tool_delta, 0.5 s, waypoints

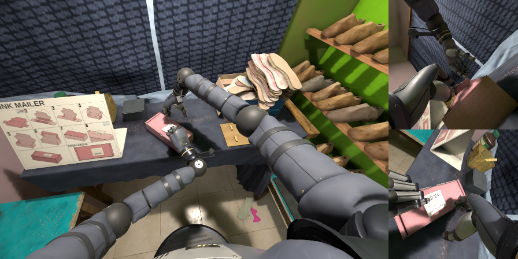R -90 522 532, 23 97 3, -97 23 13, 72, tips 15 3 125, 21 90 125, 4 91 125, -12 91 122, -27 90 109. L -102 542 443, -57 48 66, 15 86 -49, 0, tips 16 -42 124, 17 -53 126, 6 -44 66, -10 -41 59, -22 -41 53. Base. Head -10 50. Camera 1377, 0 77 64, 100 0 0

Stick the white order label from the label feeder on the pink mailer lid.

R519496511500500500501t500500500i500500500m500500500r500500500l500502499 L499499502500500500501t502495498i501505498m500500500r500500500l500500500 B500500500
